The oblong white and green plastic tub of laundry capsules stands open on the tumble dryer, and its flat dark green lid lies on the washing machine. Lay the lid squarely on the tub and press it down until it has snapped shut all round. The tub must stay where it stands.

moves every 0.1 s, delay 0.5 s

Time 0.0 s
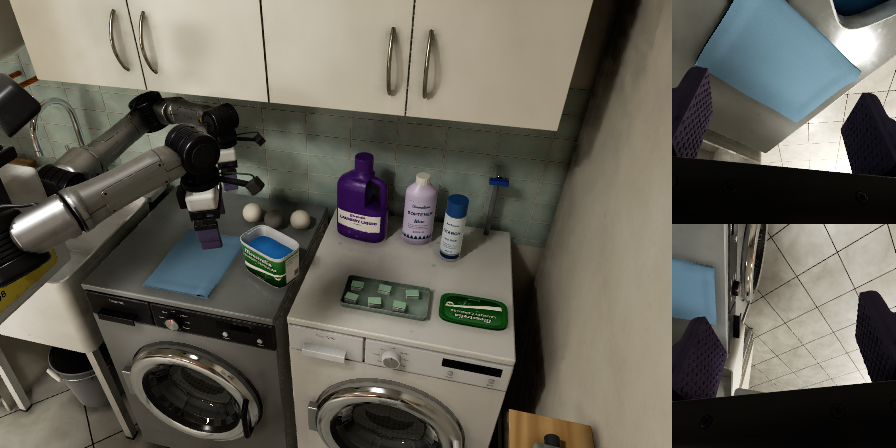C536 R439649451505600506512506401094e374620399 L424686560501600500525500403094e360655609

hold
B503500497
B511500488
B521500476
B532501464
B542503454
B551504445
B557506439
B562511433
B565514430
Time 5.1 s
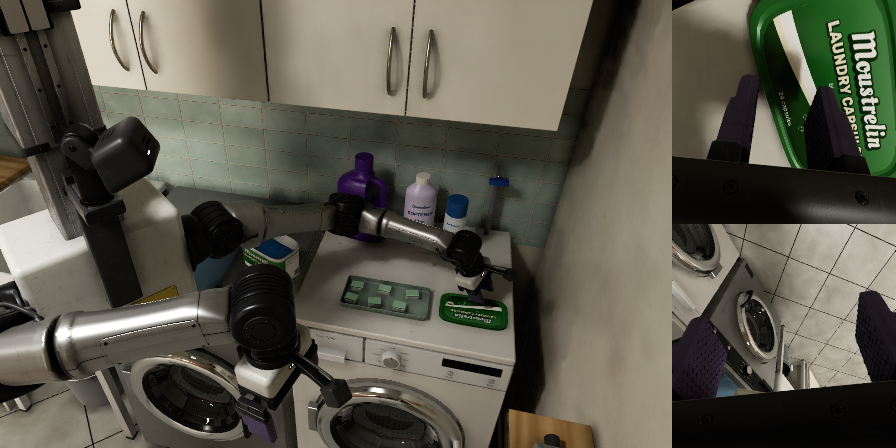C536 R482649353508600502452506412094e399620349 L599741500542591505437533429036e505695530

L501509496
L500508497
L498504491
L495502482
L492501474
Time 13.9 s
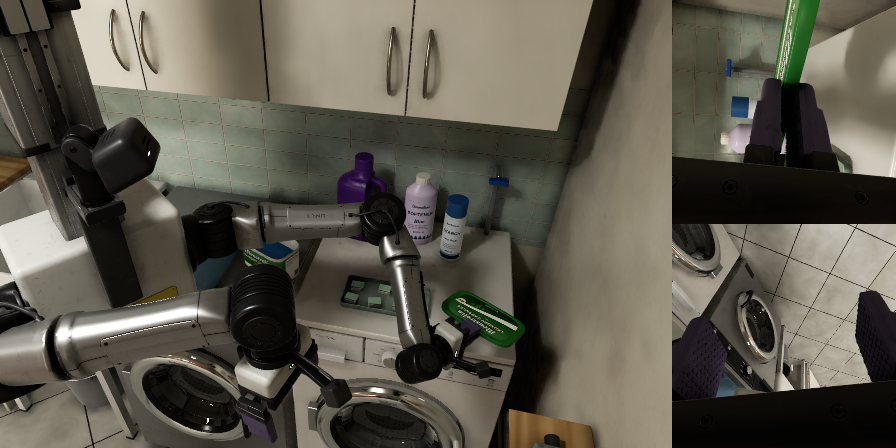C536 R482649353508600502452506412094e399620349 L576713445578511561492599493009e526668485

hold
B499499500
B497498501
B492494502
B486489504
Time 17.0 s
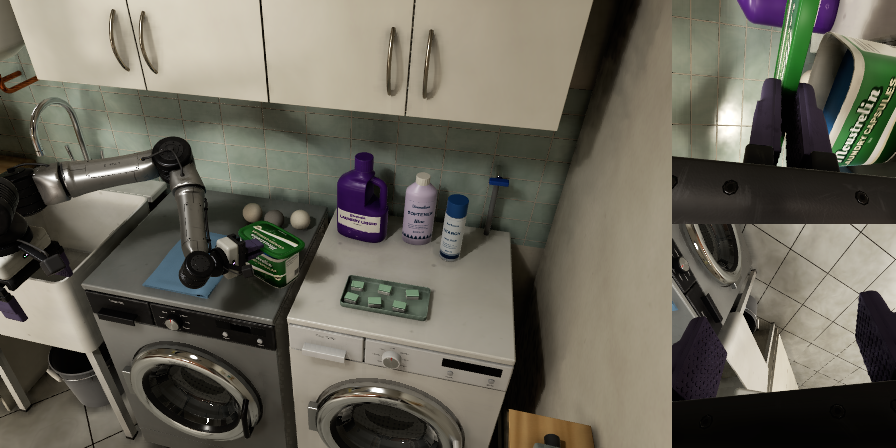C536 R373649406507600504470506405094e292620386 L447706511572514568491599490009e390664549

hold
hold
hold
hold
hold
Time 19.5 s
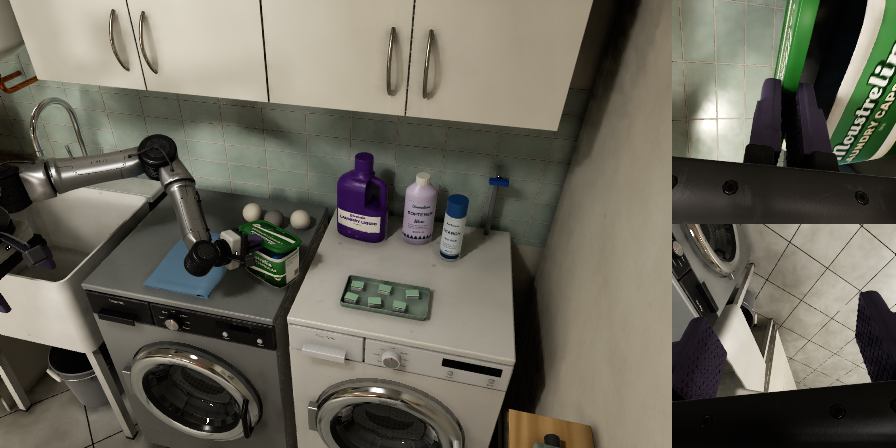C536 R366649410507600504471506405094e285620389 L446716529569522568486597483009e378668559

hold
L499499499496500503500
L498500498492500506500
L498501498490500509500
L498502498489500510500
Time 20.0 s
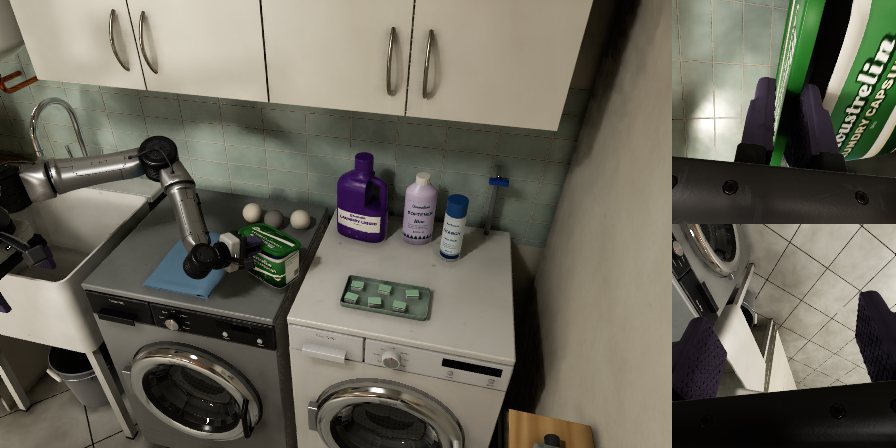C536 R366649410507600504471506405094e285620389 L445718528570522568486597483019e378668558

L498503497491500508500
L497505496493500506500
L496506496494500505500
L495505495494500505500
L494500493492500507500
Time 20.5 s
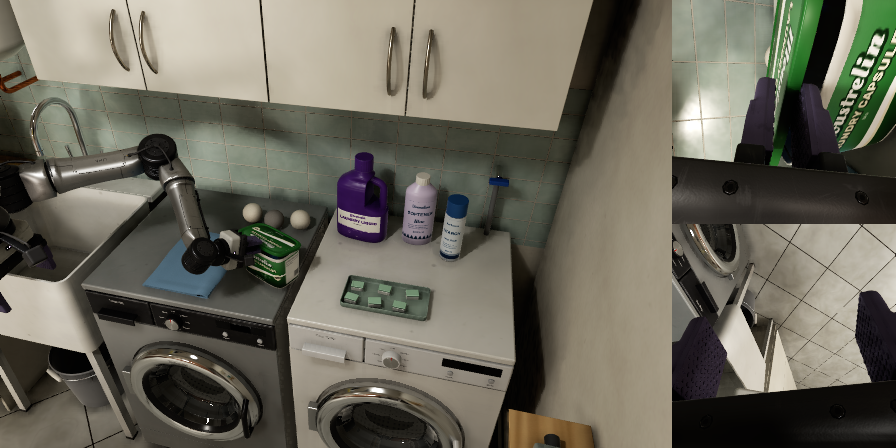C536 R366649410507600504471506405094e285620389 L445718527567534566478594473016e377667561

L494495492490500509500
L495489494488500510500
L496486497488500510500
L498489499492500506500
L500496499
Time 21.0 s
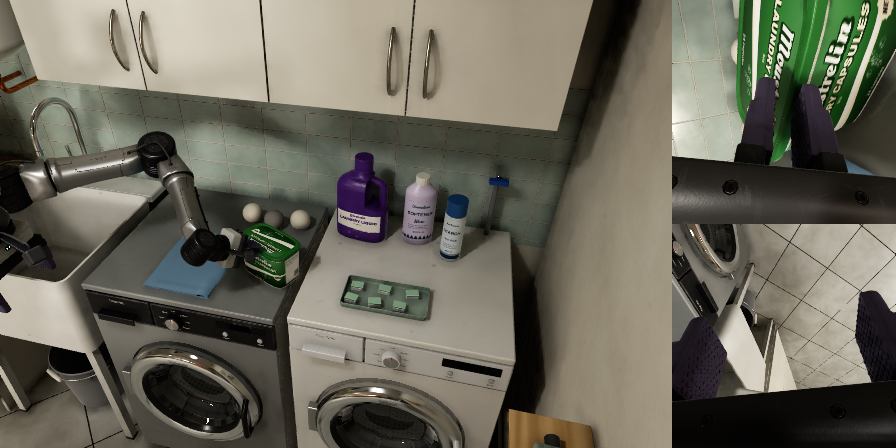C536 R366649410507600504471506405094e285620389 L443720525562551559467586460016e376667563

Le500496499
hold
hold
L505500503497503502484
L510500507494506505500
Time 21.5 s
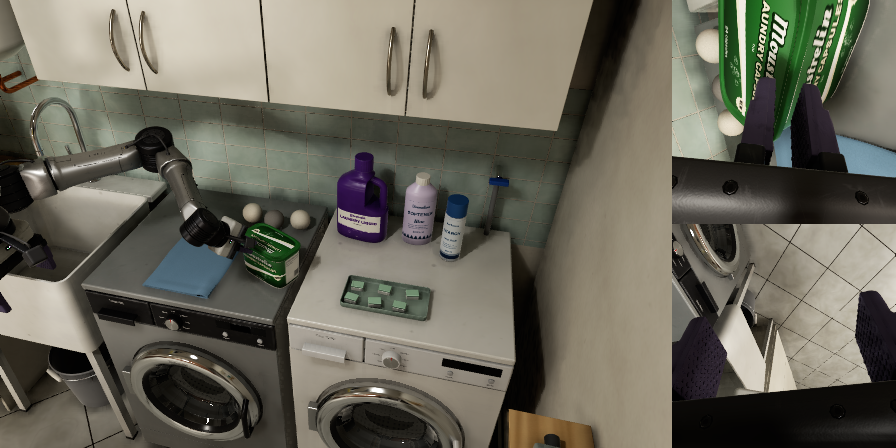C536 R366649410507600504471506405094e285620389 L441715522553570548455571445016e374665568

L517498513489509508500
L522497516485513510500
L524497517484514511500
L522498516484513510500
L519504514487510507500
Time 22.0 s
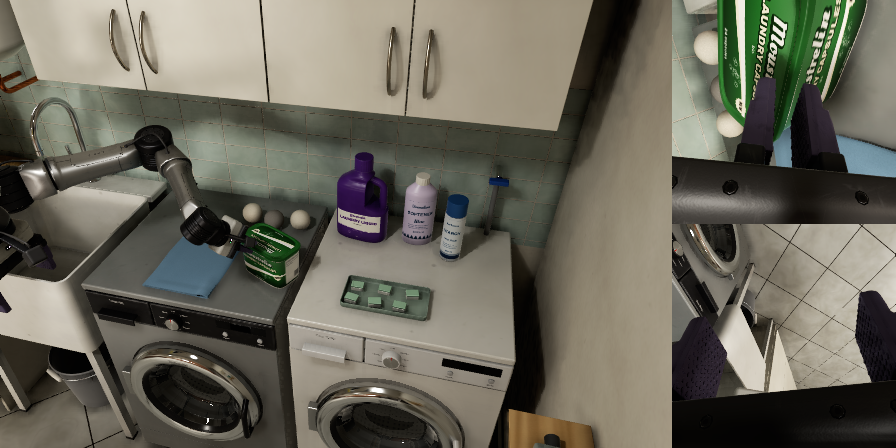C536 R366649410507600504471506405094e285620389 L441715522553572545454569445016e373664568

L515511512491507504500
L508515507496504502500
L503514504
L501513501
L500512500500500500500
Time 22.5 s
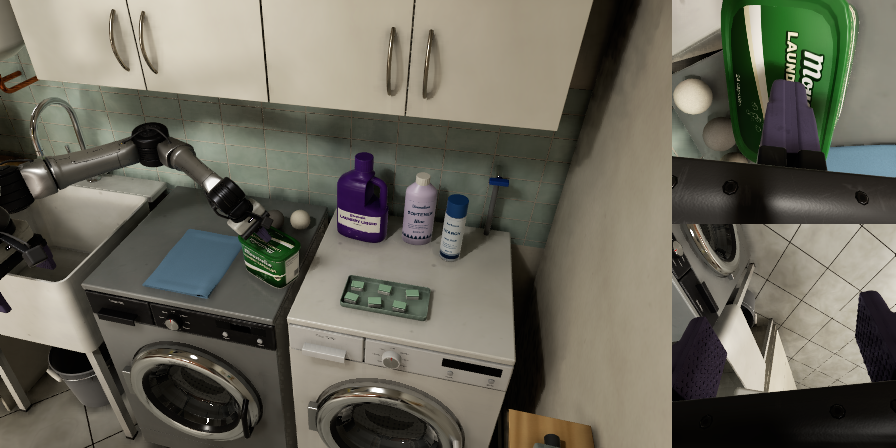C536 R366649410507600504471506405094e285620389 L453714531544589511430542443000e368666576

L500512500
L500515500
L499515500
hold
hold
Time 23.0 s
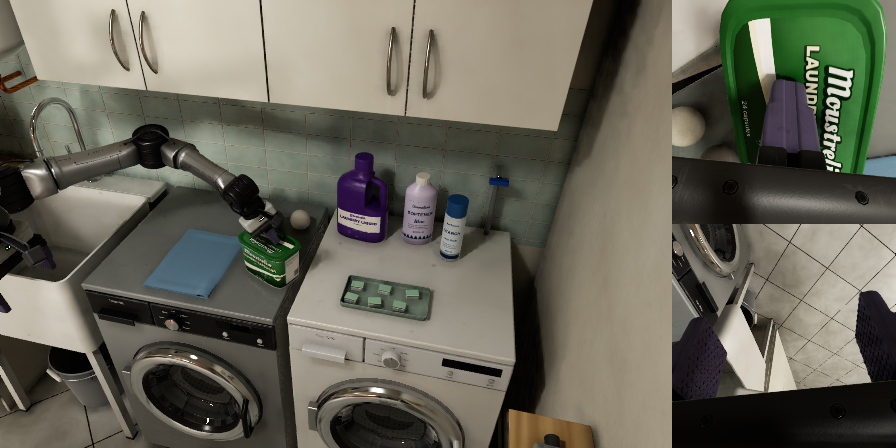C536 R366649410507600504471506405094e285620389 L456721534542591504426537444000e369667576

L498503500
L497490500499500501540
L489473499499500500540
L482460499500500500540
L475460499500500500540
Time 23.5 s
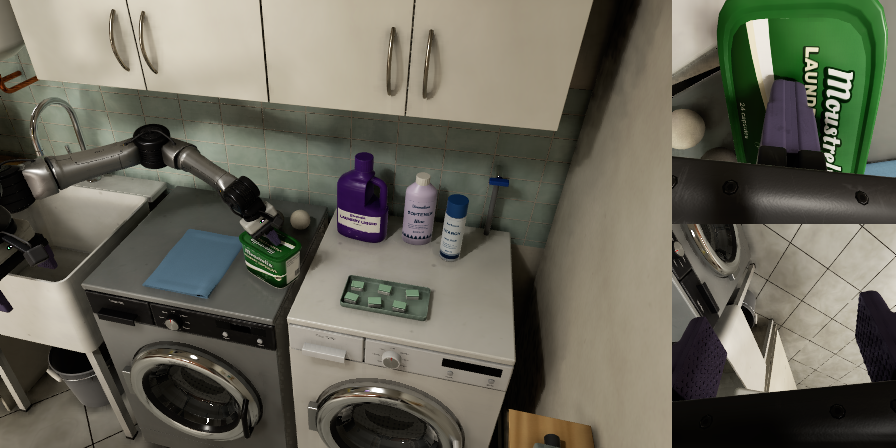C536 R366649410507600504471506405094e285620389 L457722534543590504426538444000e369667575

L471467498500500500540
L475477498500500500540
L484485499500500500540
L493492499500500500540
L497497500500499500540
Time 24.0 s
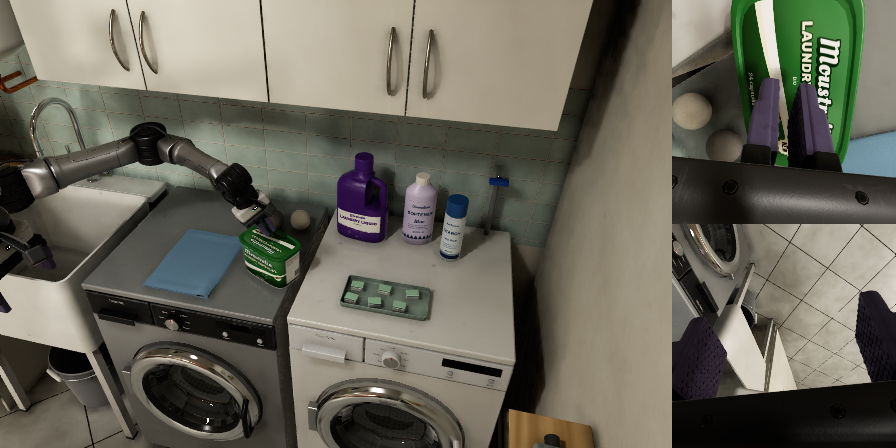C536 R366649410507600504471506405094e285620389 L451710533542591504425537445015e366666579

L499500500500499500538
hold
hold
hold
hold
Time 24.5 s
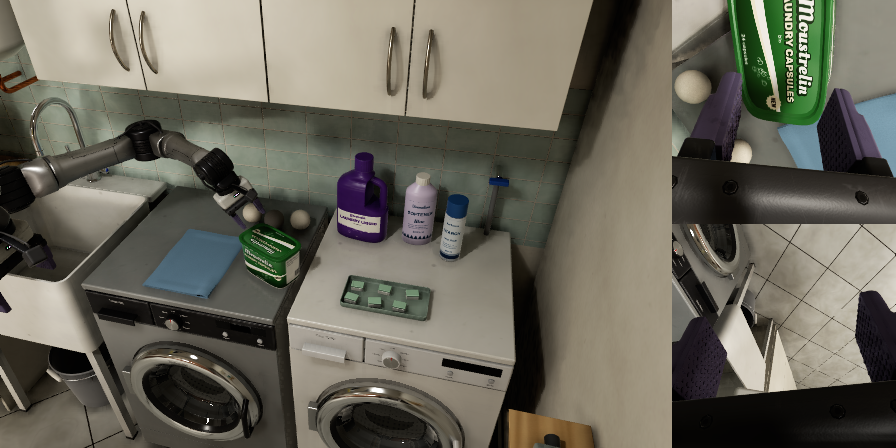C536 R366649410507600504471506405094e285620389 L442700533542590504426537445060e361667585

hold
hold
hold
hold
hold
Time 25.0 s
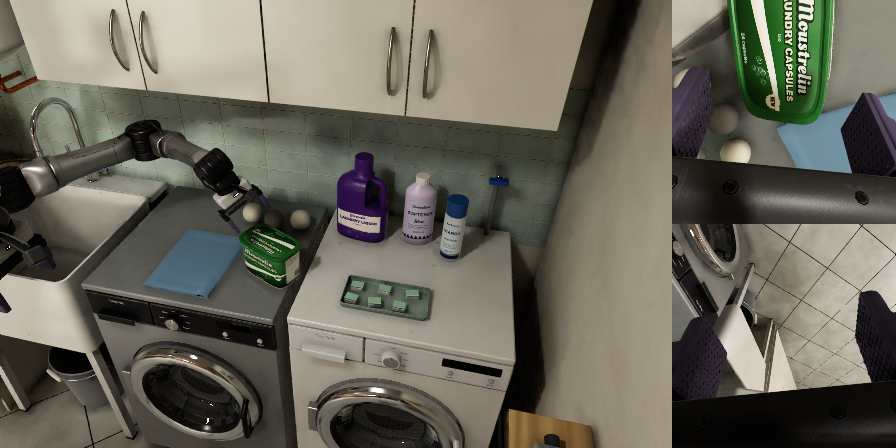C536 R366649410507600504471506405094e285620389 L442700533542590504426537444094e361667585

hold
hold
hold
hold
hold
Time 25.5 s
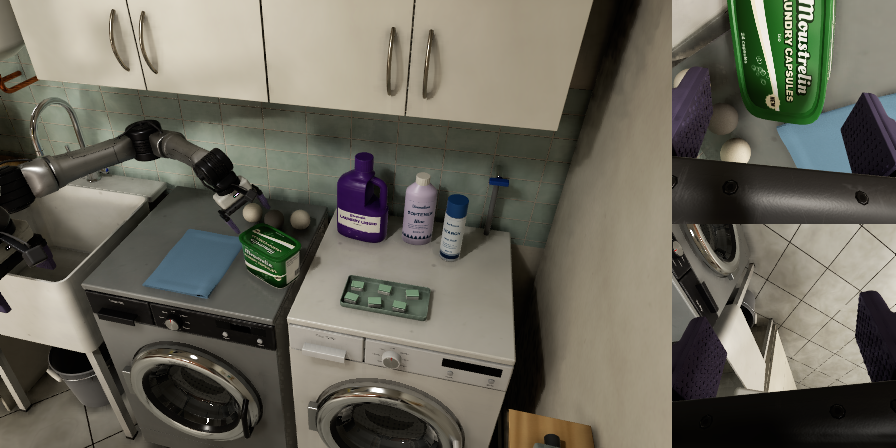C536 R366649410507600504471506405094e285620389 L442700533542590504426537444094e361667585

hold
hold
hold
hold
hold
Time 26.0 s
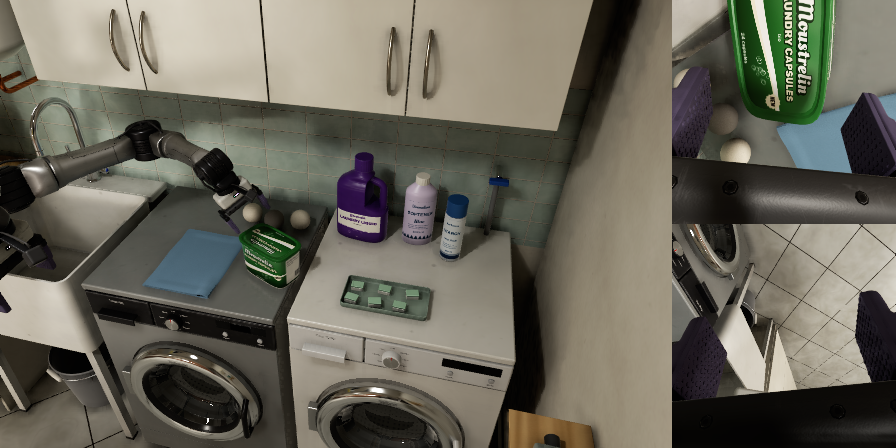C536 R366649410507600504471506405094e285620389 L442700533542590504426537444094e361667585

done
